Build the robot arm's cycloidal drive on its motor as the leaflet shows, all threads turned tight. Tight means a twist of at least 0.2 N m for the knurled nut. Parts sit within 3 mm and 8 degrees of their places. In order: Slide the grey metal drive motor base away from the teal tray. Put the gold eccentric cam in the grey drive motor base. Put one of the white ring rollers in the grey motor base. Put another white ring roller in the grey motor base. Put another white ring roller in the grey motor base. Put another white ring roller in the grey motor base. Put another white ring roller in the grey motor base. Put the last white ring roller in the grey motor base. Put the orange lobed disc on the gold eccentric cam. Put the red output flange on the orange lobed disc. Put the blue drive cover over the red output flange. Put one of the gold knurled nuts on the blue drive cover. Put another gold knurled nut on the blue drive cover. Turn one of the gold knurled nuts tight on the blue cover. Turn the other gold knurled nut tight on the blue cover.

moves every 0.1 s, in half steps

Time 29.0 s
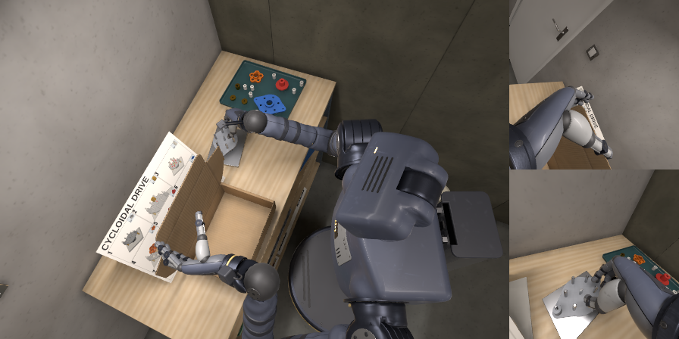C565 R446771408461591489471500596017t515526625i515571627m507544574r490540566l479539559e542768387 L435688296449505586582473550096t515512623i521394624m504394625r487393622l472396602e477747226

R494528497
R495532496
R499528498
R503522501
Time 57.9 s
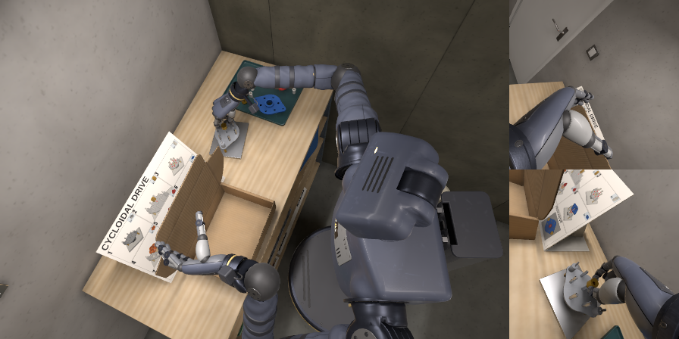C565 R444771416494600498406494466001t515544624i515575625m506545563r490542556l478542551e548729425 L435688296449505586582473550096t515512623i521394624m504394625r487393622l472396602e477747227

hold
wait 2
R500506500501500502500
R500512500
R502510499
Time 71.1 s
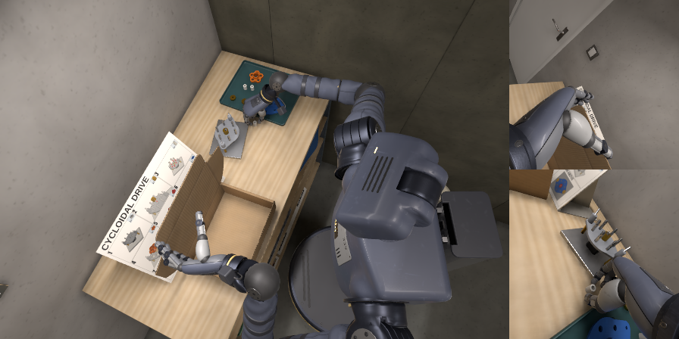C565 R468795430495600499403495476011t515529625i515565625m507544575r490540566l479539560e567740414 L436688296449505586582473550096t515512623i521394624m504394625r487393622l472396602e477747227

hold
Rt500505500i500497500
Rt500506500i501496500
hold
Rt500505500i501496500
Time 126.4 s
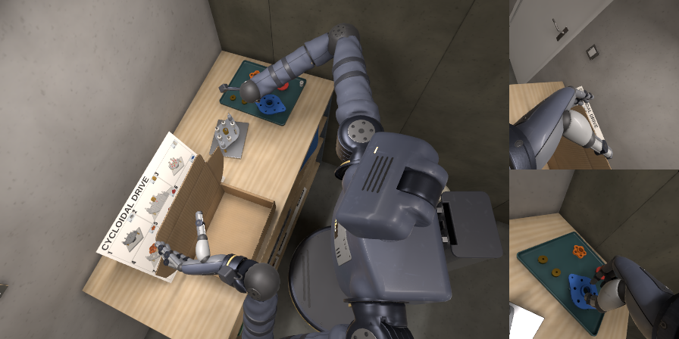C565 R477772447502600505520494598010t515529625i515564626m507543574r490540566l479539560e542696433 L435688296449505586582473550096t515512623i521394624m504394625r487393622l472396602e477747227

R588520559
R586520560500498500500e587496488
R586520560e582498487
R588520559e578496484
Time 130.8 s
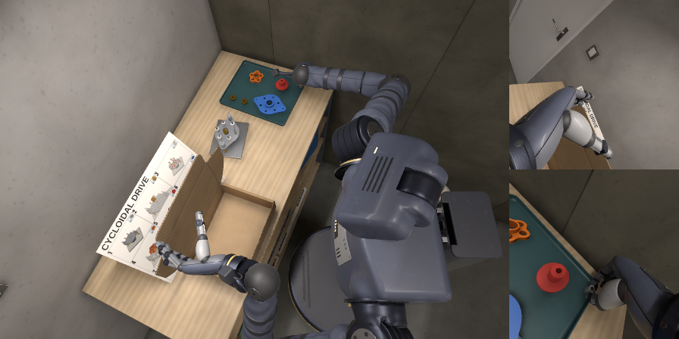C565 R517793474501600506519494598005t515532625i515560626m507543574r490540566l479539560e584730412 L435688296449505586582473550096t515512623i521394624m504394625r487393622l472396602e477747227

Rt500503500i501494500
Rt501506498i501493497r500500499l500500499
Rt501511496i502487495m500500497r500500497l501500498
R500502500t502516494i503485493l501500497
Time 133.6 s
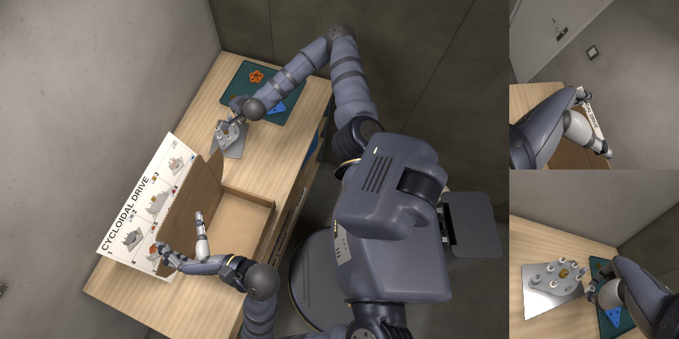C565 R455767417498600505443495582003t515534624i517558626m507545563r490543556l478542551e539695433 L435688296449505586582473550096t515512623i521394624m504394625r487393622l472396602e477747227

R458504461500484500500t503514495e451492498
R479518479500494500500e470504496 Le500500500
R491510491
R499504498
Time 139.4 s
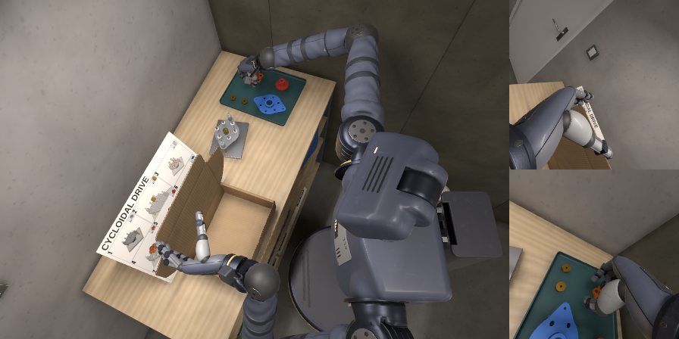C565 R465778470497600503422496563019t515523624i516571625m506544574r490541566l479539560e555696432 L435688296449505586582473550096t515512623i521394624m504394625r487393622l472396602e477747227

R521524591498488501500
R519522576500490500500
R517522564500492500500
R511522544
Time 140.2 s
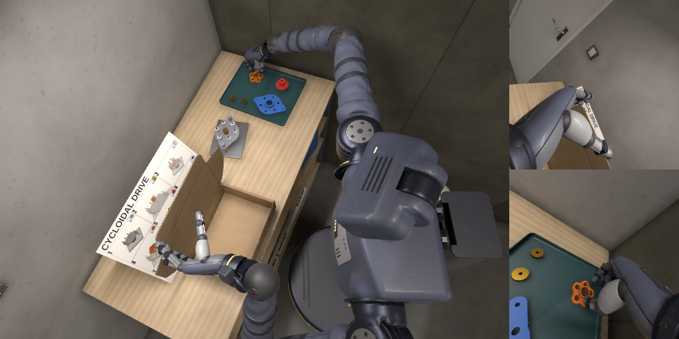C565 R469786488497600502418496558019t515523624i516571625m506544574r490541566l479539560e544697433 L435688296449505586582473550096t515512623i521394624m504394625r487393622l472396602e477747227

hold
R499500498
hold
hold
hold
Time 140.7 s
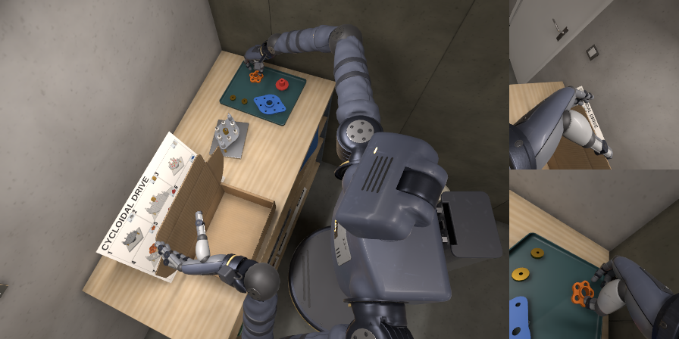C565 R469786488497600502418496558019t515523624i516571625m506544574r490541566l479539560e544697433 L435688296449505586582473550096t515512623i521394624m504394625r487393622l472396602e477747227

R501516502502498499500
R501532502
R500536500
R500528500
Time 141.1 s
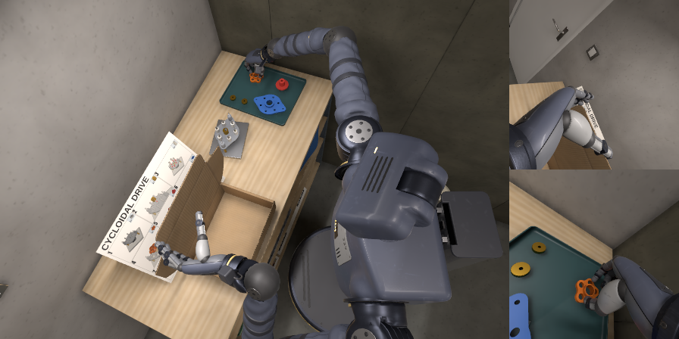C565 R469791488497600502418496557019t515523624i516571625m506544574r490541566l479539560e540698433 L435688296449505586582473550096t515512623i521394624m504394625r487393622l472396602e477747227

R503516501
hold
hold
hold
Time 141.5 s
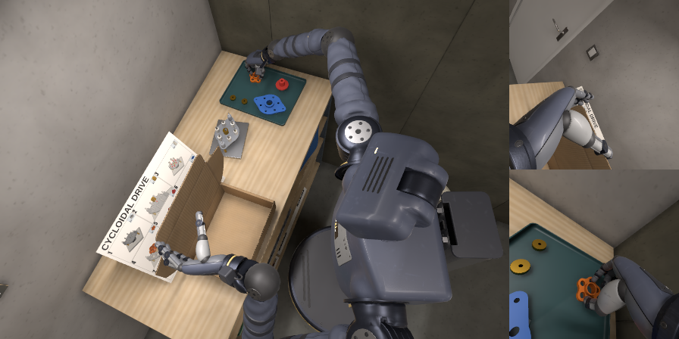C565 R469793488497600502418496557020t515523624i516571625m506544574r490541566l479539560e539698433 L436688296449505586582473550096t515512623i521394624m504394625r487393622l472396602e477747227

hold
hold
Rt500505500i499496500
R500500500
Ri500496500
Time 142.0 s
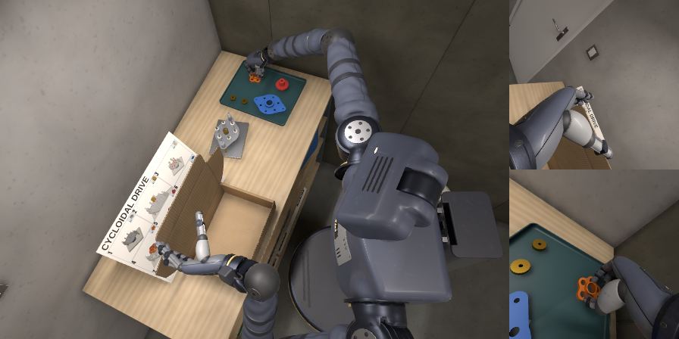C565 R469793488497600502418496557016t515526624i515569625m506544574r490541566l479539560e539698433 L436688296449505586582473550096t515512623i521394624m504394625r487393622l472396602e477747227

Rt500501500i500499500
Rt500506499i501494499m500500499r500500499l500500499
Rt501507498i501493498m500500497r500500498l500500498
Rr500500497l500500497
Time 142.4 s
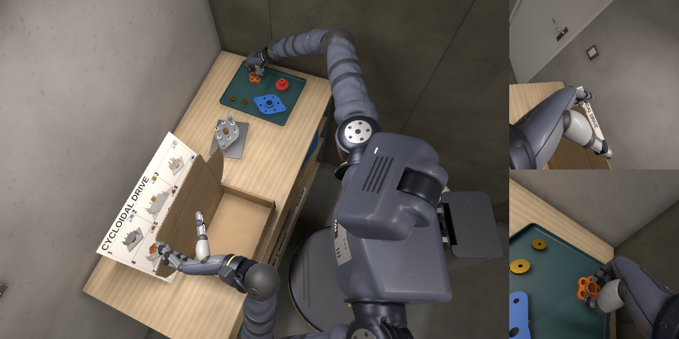C565 R469793488497600502418496557015t515526624i515568625m506544572r490540564l479539559e539698433 L436688296449505586582473550096t515512623i521394624m504394625r487393622l472396602e477747227

Rt501508498i501492498m500500497r500500497
Rt501510498i501491498m500500497r500500497l501500497
Rt501511498i501490498m500500497r500500497
Rt501512497i501489497m500500497r500500497l501501498
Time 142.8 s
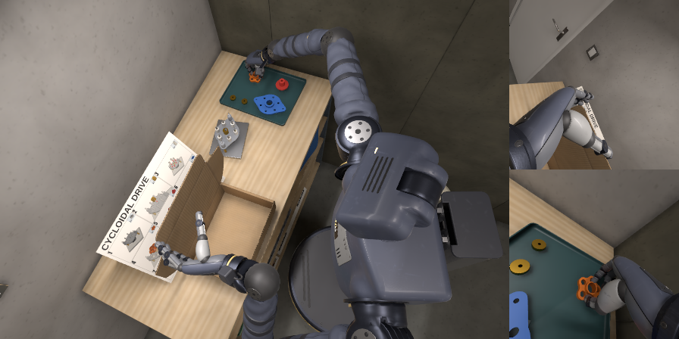C565 R469793488497600502418496557015t515526624i515567625m507544569r490540561l479539556e539698433 L436688296449505586582473550096t515512623i521394624m504394625r487393622l472396602e477747227

Rt501513497i501488497m500500497l500501498
R499488494500498500500t501515497i502487497m500500497r500501498l500500498
R496464484500496500500t501515496i502487497m500500497r500501498l500500498
R487446464500490500500t501511498i502490498m500500497r500501498l500501498
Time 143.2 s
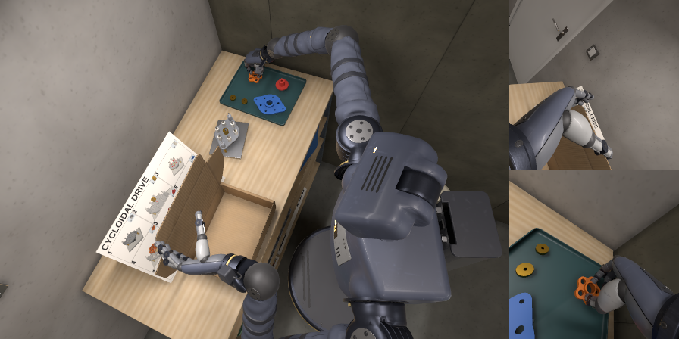C565 R468789486497600502417497555011t515529624i515565625m507544565r491541558l479540553e542697433 L435688296449506586582473550096t515512623i521394624m504394625r487393622l472396602e477747227

R477446437500478500500t501506499i501494499r499501498
R470450416500468500500t501504499i501495499m500501499r499501499
R465456407500464500500t501506498i501494498l500501499
R464458406500464500500t501508498i501492498r500501499
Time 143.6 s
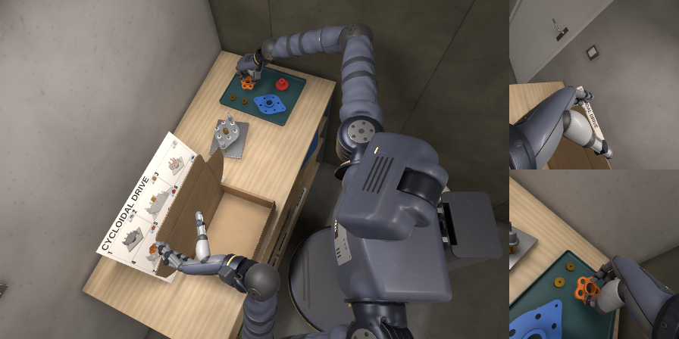C565 R463779471497600502407496537013t515528624i516565625m507545564r490542557l479541552e551696432 L436688296449505586582473550096t515512623i521394624m504394625r487393622l472396602e477747227

R465460403500464500500t501510498i501491498m500500499
R465460403498466501500t501511497i501490497
R466462405497466499500t501512497i501488497
R465466403497464499500i502487496
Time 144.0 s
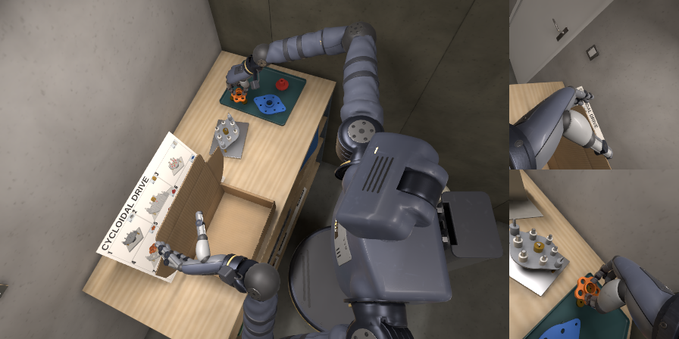C565 R454770448497600501400497509012t515528624i515565625m507545563r490543556l478542551e553695432 L436688296449505586582473550096t515512623i521394624m504394625r487393622l472396602e477747227

R462472402500464500500
R462480402500464500500t501513496
R463490400498464501500
R467498407497464499500
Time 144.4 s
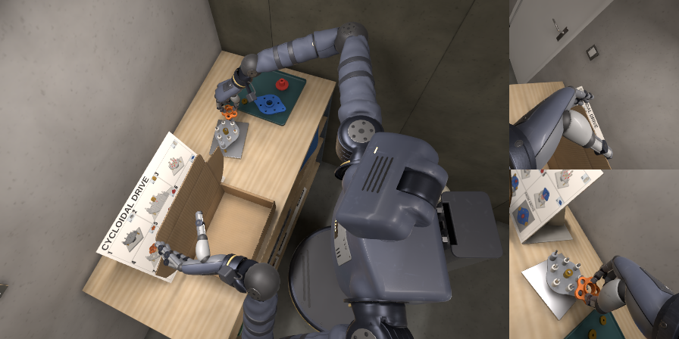C565 R446766426496600500402496482012t515528624i516565625m507545563r490543556l478542551e548695433 L435688296449505586582473550096t515512623i521394624m504394625r487393622l472396602e477747227

R471504418499466498500
R478512439500476500500
R487522464
R494522485498498501500
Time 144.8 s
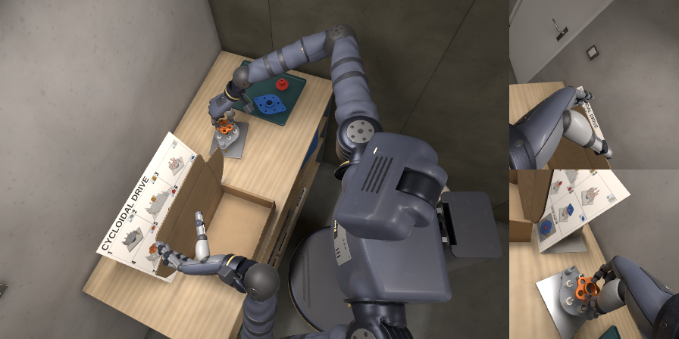C565 R442770415497600499405497468012t515528624i516565625m507545563r490543556l478542551e540696433 L435688296449505586582473550096t515512623i521394624m504394625r487393622l472396602e477747227

hold
R500502500
hold
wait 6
R498502501500490496500
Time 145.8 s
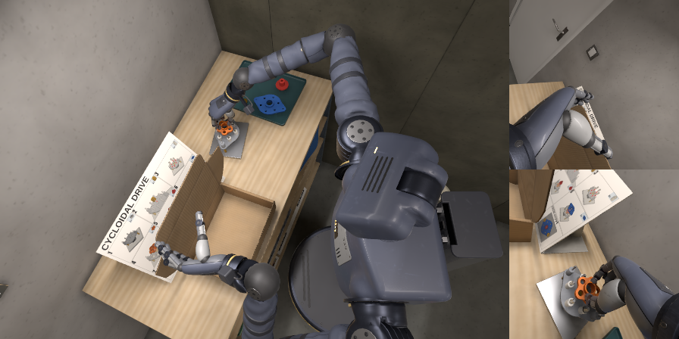C565 R442770415497600499405496468012t515528624i516565625m507545563r490543556l478542551e540696433 L435688296449505586582473550096t515512623i521394624m504394625r487393622l472396602e477747227

R497504502498482492500
R495504503495480491500
R495504503495480491500
R496508500497486495500
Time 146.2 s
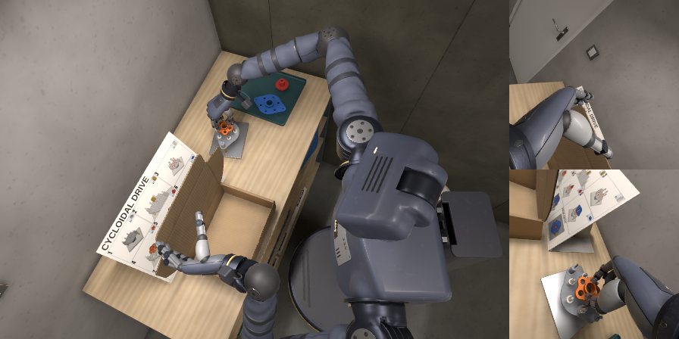C565 R441771416503600496411501455012t515528624i516565625m507545563r490543556l478542551e534696432 L435688296449505586582473550096t515512623i521394624m504394625r487393622l472396602e477747227

R498512501
R500510500
R500504500500500500500
hold
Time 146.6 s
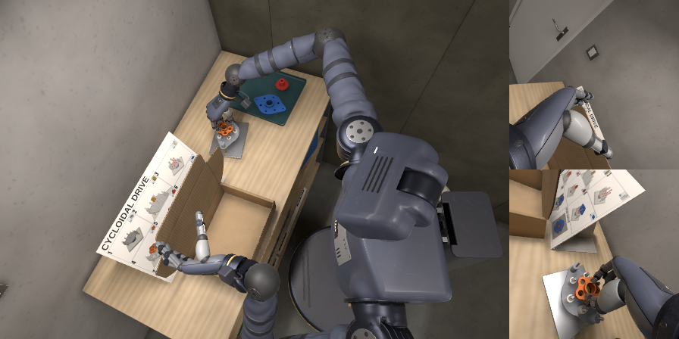C565 R441773416504600496412502453012t515528624i516565625m507545563r490543556l478542551e533697432 L436688296449505586582473550096t515512623i521394624m504394625r487393622l472396602e477747227

R500500500
Rt502512497
hold
hold
R500502500
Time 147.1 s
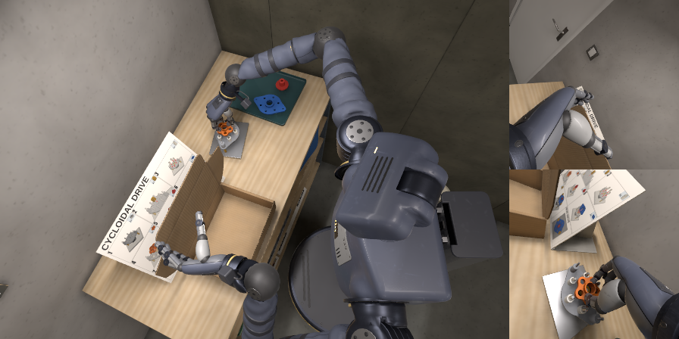C565 R441773416504600496412502453012t516528624i516565625m507545563r490543556l478542551e533697432 L435688296449505586582473550096t515512623i521394624m504394625r487393622l472396602e477747227

R500504500499500498500
R500506500
R500508500
R500510500
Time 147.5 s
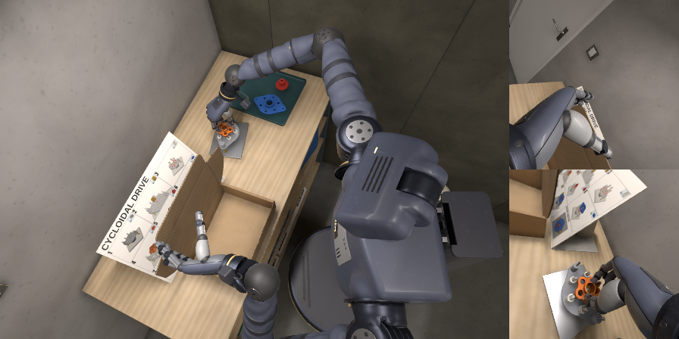C565 R441775416505600495412502453012t516528624i516565625m507545563r490543556l478542551e532697432 L435688296449505586582473550096t515512623i521394624m504394625r487393622l472396602e477747227

R502510499
R502510499
R499510498
R500510500
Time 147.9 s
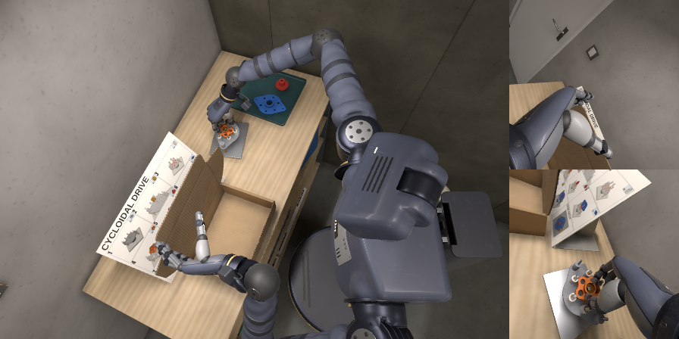C565 R441777416505600495412502453012t516528624i516565625m507545563r490543556l478542551e531698432 L435688296449505586582473550096t515512623i521394624m504394625r487393622l472396602e477747227

R500508500
R500508500
R500510500
R502508499
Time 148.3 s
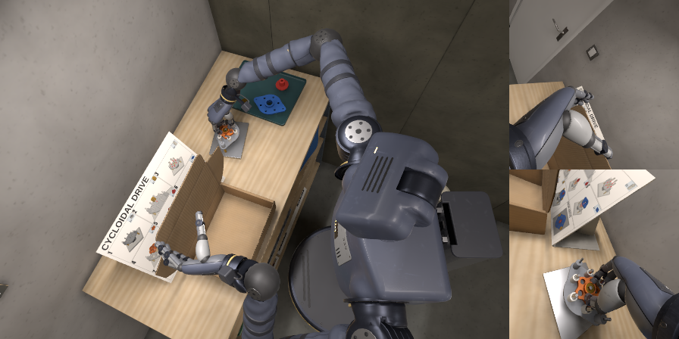C565 R441779416505600495412502453012t516528624i516565625m507545563r490543556l478542551e530698432 L435688296449505586582473550096t515512623i521394624m504394625r487393622l472396602e477747227

hold
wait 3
Rt500506499i500494499
R500500500t500499500i500499500
Rt500498500i500501500
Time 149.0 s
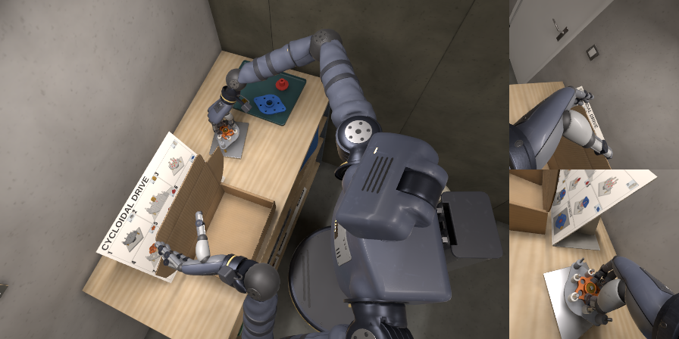C565 R441779415505600495412502453013t516527624i516566625m507545563r490543556l478542551e530698432 L435688296449505586582473550096t515512623i521394624m504394625r487393622l472396602e477747227

Rt500497500i500502500
Ri500502500
hold
Rt500497500
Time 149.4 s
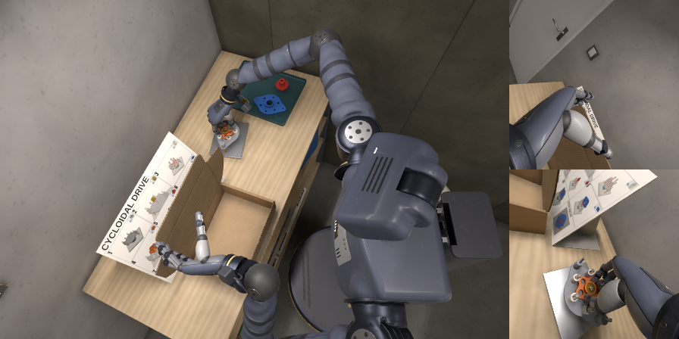C565 R440779415505600495412502453015t516527624i516568625m507545563r490543556l478542551e530698432 L435688296449505586582473550096t515512623i521394624m504394625r487393622l472396602e477747227

hold
Rt499497500
Rt499497500
R501484502t498496500
R504454503
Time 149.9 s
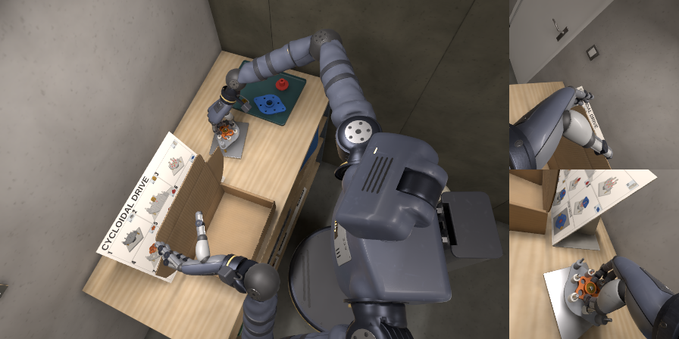C565 R441778416505600496412502453017t516525624i516568625m507545563r490543556l478542551e531698432 L435688296449505586582473550096t515512623i521394624m504394625r487393622l472396602e477747227

R510438510501506502500m500500501
R525448525501518502500t500500501i500501500m500499505r500499502l500499501
R540468539501530502500t499501501i499501500m500499511r500498510l501498508
R549486548501536502500l501498508
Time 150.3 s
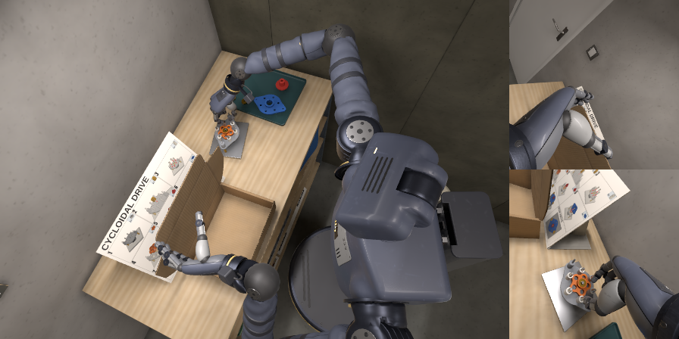C565 R446768421503600496406502465019t515523625i516569625m507543568r490541559l478540553e541695433 L435688296449505586582473550096t515512623i521394624m504394625r487393622l472396602e477747227

R552498553501536502500r500499507
R553504555502538499500t500501500l500500502e566500495 Le500500500
R553504555503538501500
R552506553503538501500
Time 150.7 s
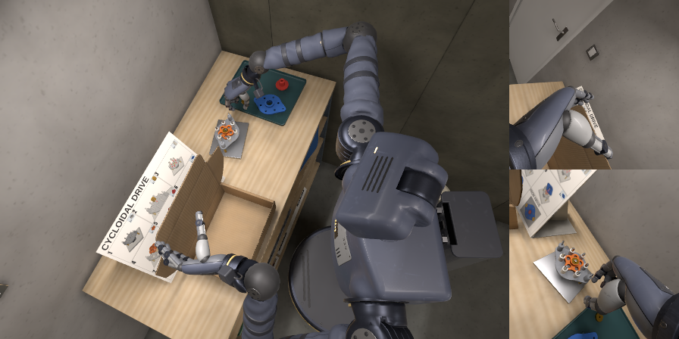C565 R457768433501600496400501492018t515524625i515569625m507544574r490540566l479539559e556695432 L435688296449505586582473550096t515512623i521394624m504394625r487393622l472396602e477747227

R552510553503538501500
R552510553503538501500
R552510553503538501500
R552512553503538501500
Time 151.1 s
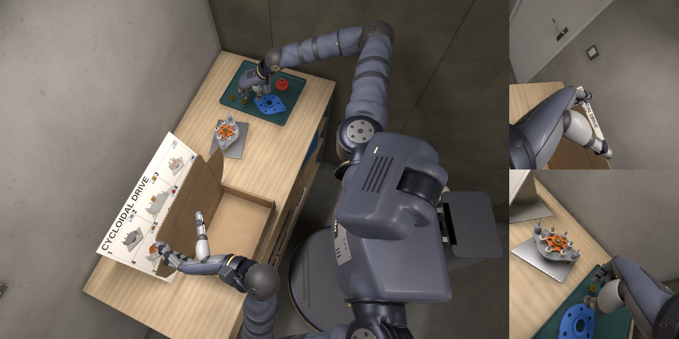C565 R468770444500600498402500521018t515524625i515569625m507544574r490540566l479539559e566693430 L435688296449505586582473550096t515512623i521394624m504394625r487393622l472396602e477747227

R553512555503538501500e535500490
R553512555503538501500e537506489
R552512553503538501500e533504489
R552512553503538501500
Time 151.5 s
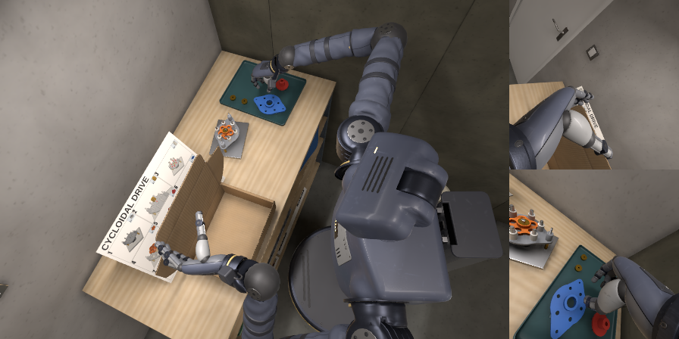C565 R480773456499600500412499548018t515524625i515569625m507544574r490540566l479539559e574693427 L436688296449505586582473550096t515512623i521394624m504394625r487393622l472396602e477747227

R552512553503538501500
R552512553503538501500
R549512551503538501500
R543512545503536501500
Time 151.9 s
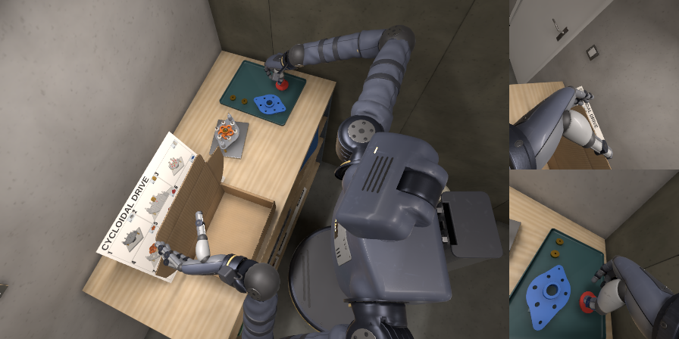C565 R491776468498600502429497570018t515524625i515569625m507544574r490540566l479539559e578694425 L436688296449505586582473550096t515512623i521394624m504394625r487393622l472396602e477747227

R533516534503526501500
R521524521502514499500
R510520510
R503510505e503508498
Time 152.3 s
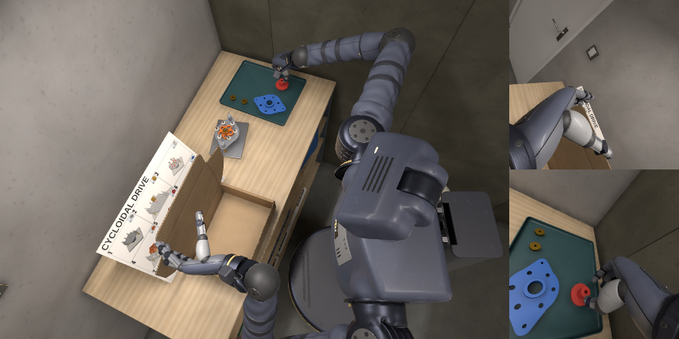C565 R496780473498600503439496579018t515524625i515569625m507544574r490540566l479539559e579696425 L436688296449505586582473550096t515512623i521394624m504394625r487393622l472396602e477747227

hold
hold
hold
hold
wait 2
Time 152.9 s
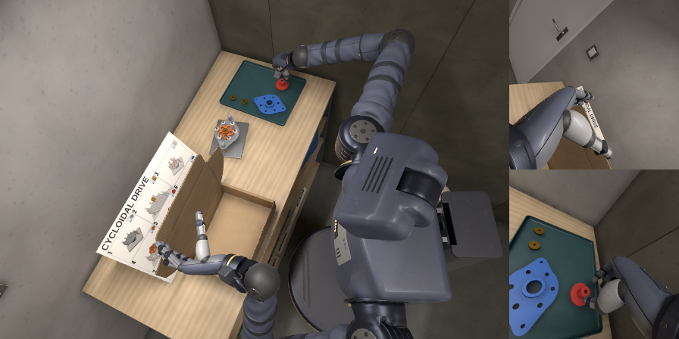C565 R496780473498600503439496579018t515524625i515569625m507544574r490540566l479539559e579697424 L435688296449505586582473550096t515512623i521394624m504394625r487393622l472396602e476747227

R502518499499500503500
R503536498
R503538498
R502530499
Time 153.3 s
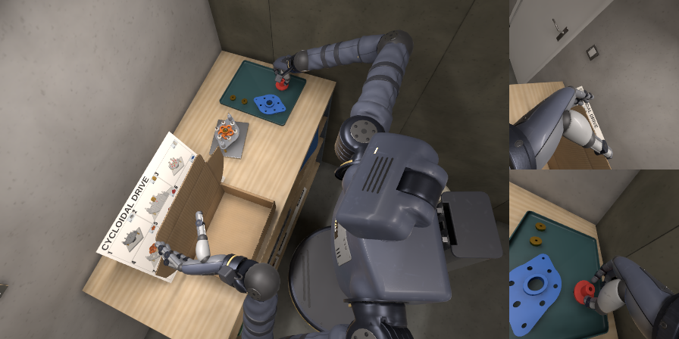C565 R497785473497600503439496579018t515524625i515569625m507544574r490540566l479539559e578699425 L436688296449505586582473550096t515512623i521394624m504394625r487393622l472396602e476747227

R500516500
hold
hold
Rt500506500i500496500
Ri500495500
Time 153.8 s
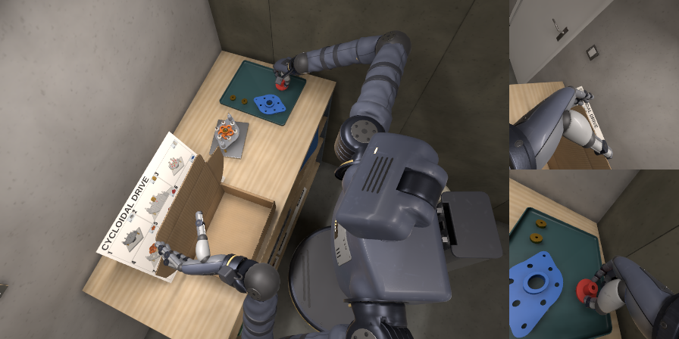C565 R497788473497600503439496579016t515525625i515569625m507544574r490540566l479539559e577699425 L436688296449505586582473550096t515512623i521394624m504394625r487393622l472396602e476747227

Rt500506500i500495500
Rt500506500i500495500
Rt500503499i500498499
Rt501508498i501492498m500500499r500500499l500500499
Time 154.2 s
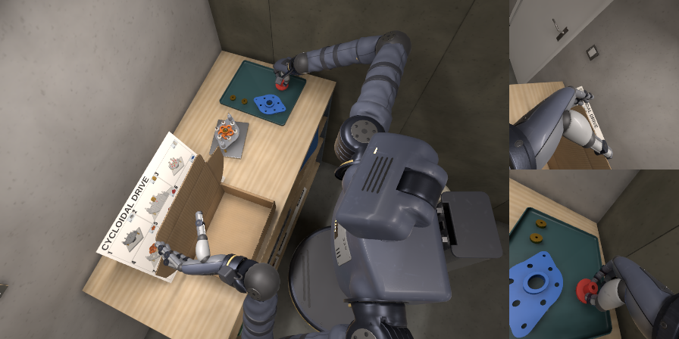C565 R497788473497600503439496579010t515530625i515565626m507544574r490540566l479539559e577699425 L435688296449505586582473550096t515512623i521394624m504394625r487393622l472396602e476747227

R500502500t501513496i502487496m500500497r500500497l500500497
Rt501515495i502486495l501500497
Rt501515495i502485495m500500497r500500497
Ri502486496m500500497r500500497l501501498
Rm500500497l500500498
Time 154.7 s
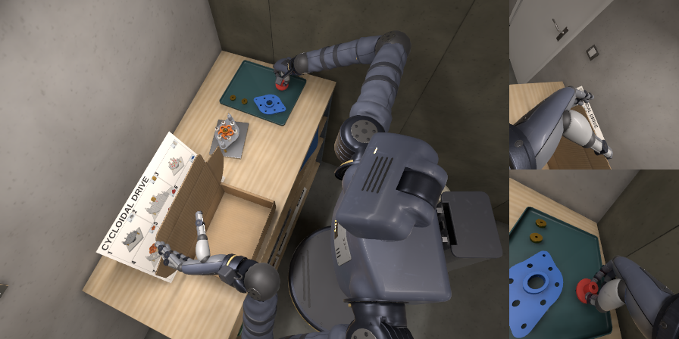C565 R497788473497600503439496579008t515531624i515564625m507544569r490540562l479540556e577699425 L435688296449505586582473550096t515512623i521394624m504394625r487393622l472396602e476747227

Rm500500497r500500497l500500498
Rm500500497r500500497l500500498
hold
R499496498m500500497r500501497l500501498
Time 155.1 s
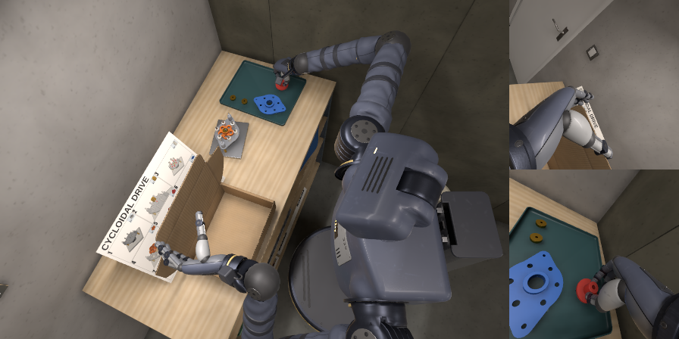C565 R497788473497600503439496579008t515531624i515564625m507544566r490540559l479540553e577699425 L435688296449505586582473550096t515512623i521394624m504394625r487393622l472396602e476747227

R492474490
R481450478500496500500
R461444455500486500500t501514496i502485495m500501498r499501499l500501499
R441452434500478500500
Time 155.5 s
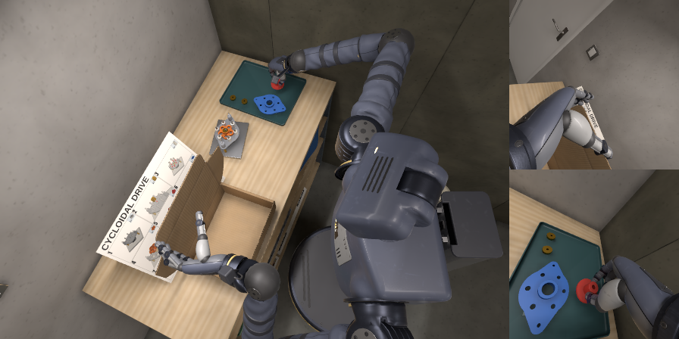C565 R491778466497600503434496575008t515531624i515564625m507544563r490541557l478541552e578697425 L436688296449505586582473550096t515512623i521394624m504394625r487393622l472396602e476747227

R429458425500476500500e482500508
R426462424500476500500r500502499
R428462423500476500500
R431464424500476500500
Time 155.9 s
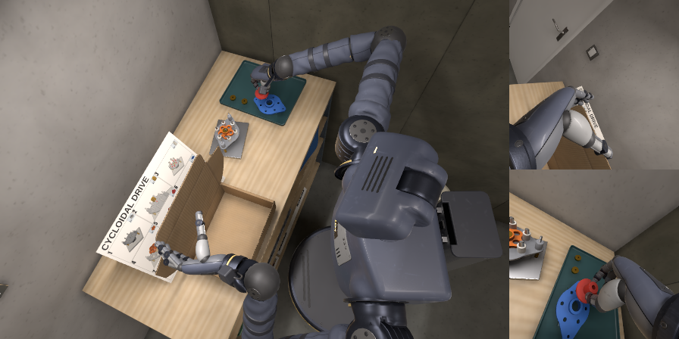C565 R475770450496600503421496562009t515531624i515564625m507545563r490543556l478541551e573696427 L435688296449505586582473550096t515512623i521394624m504394625r487393622l472396602e477747227

R429462425500476500500
R428462423498476501500
R427466422498476501500
R427472422500476500500
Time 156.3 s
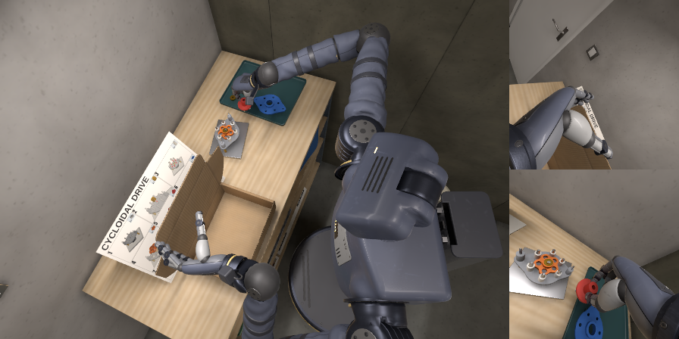C565 R459763433496600502412495546009t515531624i515564625m507545563r490543556l478541551e563695430 L435688296449505586582473550096t515512623i521394624m504394625r487393622l472396602e477747227

R427480422500474500500
R427488422500476500500
R434506431500480500500
R448520447500482500500
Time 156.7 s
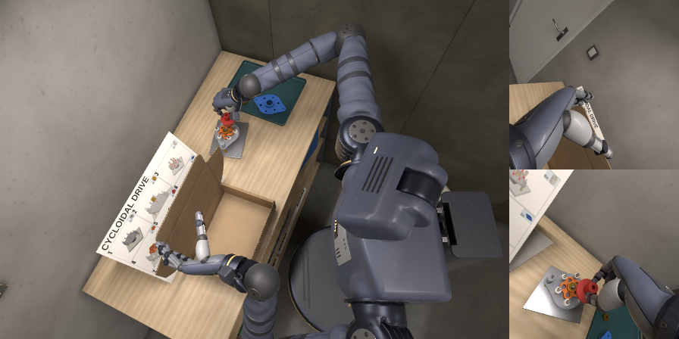C565 R446761419496600501406496533009t515531624i515564625m507545563r490543556l478541551e546695433 L435688296449505586582473550096t515512623i521394624m504394625r487393622l472396602e477747227

R471530468
R491534487
R499524498
hold
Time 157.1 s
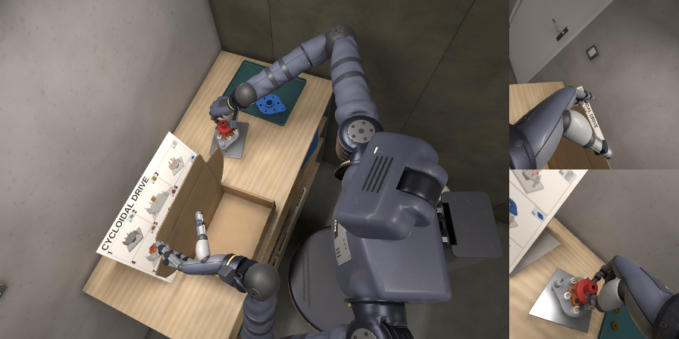C565 R442768415496600501404496528009t515531624i515564625m507545563r490543556l478541551e540696433 L436688296449505586582473550096t515512623i521394624m504394625r487393622l472396602e477747227

hold
hold
hold
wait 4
R502504499500492500500
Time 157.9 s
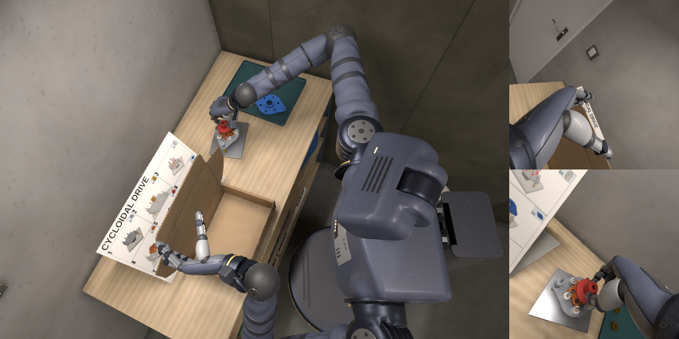C565 R442768415496600501404496528009t515531624i515564625m507545563r490543556l478541551e540696433 L435688296449505586582473550096t515512623i521394624m504394625r487393622l472396602e477747227

R503508501501488502500
R503514501499490503500
R502516499498496501500
R502512499
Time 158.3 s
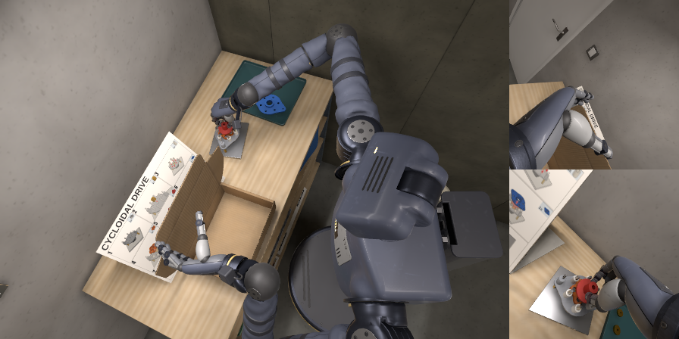C565 R442771415495600500403495522009t515531624i515564625m507545563r490543556l478541551e541696433 L436688296449505586582473550096t515512623i521394624m504394625r487393622l472396602e477747227

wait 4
R500500500
hold
hold
hold
R500502500501498497500
